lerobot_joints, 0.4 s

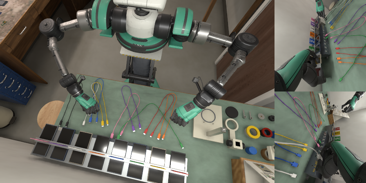R joints 69 74 -75 115 91 -35 -65, 510 -203 128, 57 -2 -82, 6 100 1, 4, tips 17 33 106, 18 60 108, 6 45 63, -10 42 56, -22 42 51. L joints 88 85 -76 119 97 -54 -40, 479 285 232, 34 16 -93, -42 91 0, 14, tips 17 -26 106, 17 -67 108, 7 -44 74, -10 -40 66, -22 -39 60. Torso joints 265. Base. Camera 671 110 909, -41 -9 -91, -20 98 0
{"right_j1.pos": 69.2, "right_j2.pos": 73.5, "right_j3.pos": -75.2, "right_j4.pos": 114.5, "right_j5.pos": 91.2, "right_j6.pos": -35.0, "right_j7.pos": -64.8, "right_grip.pos": 5, "right_thumb_x.pos": 17.2, "right_thumb_y.pos": 33.0, "right_thumb_z.pos": 106.2, "right_index_x.pos": 18.4, "right_index_y.pos": 60.1, "right_index_z.pos": 107.6, "right_middle_x.pos": 6.2, "right_middle_y.pos": 44.8, "right_middle_z.pos": 62.7, "right_ring_x.pos": -10.0, "right_ring_y.pos": 41.9, "right_ring_z.pos": 56.2, "right_little_x.pos": -21.8, "right_little_y.pos": 41.6, "right_little_z.pos": 50.9, "left_j1.pos": 88.4, "left_j2.pos": 85.3, "left_j3.pos": -76.3, "left_j4.pos": 118.6, "left_j5.pos": 96.9, "left_j6.pos": -53.6, "left_j7.pos": -40.3, "left_grip.pos": 15, "left_thumb_x.pos": 17.0, "left_thumb_y.pos": -26.1, "left_thumb_z.pos": 106.4, "left_index_x.pos": 17.2, "left_index_y.pos": -67.4, "left_index_z.pos": 107.8, "left_middle_x.pos": 6.5, "left_middle_y.pos": -43.6, "left_middle_z.pos": 74.5, "left_ring_x.pos": -10.2, "left_ring_y.pos": -39.9, "left_ring_z.pos": 65.8, "left_little_x.pos": -21.7, "left_little_y.pos": -38.9, "left_little_z.pos": 59.6, "t1.pos": 264.5, "forward.pos": 0.0, "left.pos": 0.0, "turn_left.pos": 0.0}

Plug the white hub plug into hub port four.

{"right_j1.pos": 70.6, "right_j2.pos": 56.0, "right_j3.pos": -77.0, "right_j4.pos": 116.6, "right_j5.pos": 62.4, "right_j6.pos": -41.5, "right_j7.pos": -32.0, "right_grip.pos": 0, "right_thumb_x.pos": 17.4, "right_thumb_y.pos": 37.3, "right_thumb_z.pos": 104.7, "right_index_x.pos": 19.1, "right_index_y.pos": 55.3, "right_index_z.pos": 105.4, "right_middle_x.pos": 6.2, "right_middle_y.pos": 44.7, "right_middle_z.pos": 63.0, "right_ring_x.pos": -10.2, "right_ring_y.pos": 42.8, "right_ring_z.pos": 55.8, "right_little_x.pos": -21.3, "right_little_y.pos": 41.4, "right_little_z.pos": 50.9, "left_j1.pos": 88.4, "left_j2.pos": 85.4, "left_j3.pos": -76.4, "left_j4.pos": 118.5, "left_j5.pos": 97.0, "left_j6.pos": -53.5, "left_j7.pos": -40.4, "left_grip.pos": 15, "left_thumb_x.pos": 17.5, "left_thumb_y.pos": -25.2, "left_thumb_z.pos": 106.7, "left_index_x.pos": 17.1, "left_index_y.pos": -67.2, "left_index_z.pos": 107.8, "left_middle_x.pos": 5.7, "left_middle_y.pos": -43.0, "left_middle_z.pos": 73.8, "left_ring_x.pos": -10.3, "left_ring_y.pos": -39.8, "left_ring_z.pos": 65.8, "left_little_x.pos": -21.2, "left_little_y.pos": -38.8, "left_little_z.pos": 58.8, "t1.pos": 264.6, "forward.pos": 0.0, "left.pos": 0.0, "turn_left.pos": 0.0}
